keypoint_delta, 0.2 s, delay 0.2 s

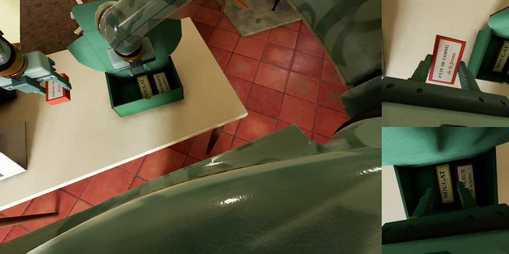R -169 420 381, -13 93 34, 92 -2 39, 48. L -387 387 281, -6 97 21, 95 -1 32, 53. Base. Camera 547, 0 92 38, 100 0 0

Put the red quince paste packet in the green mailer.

R565456531511510465471494517 L585526541496500499504500502 B500500500
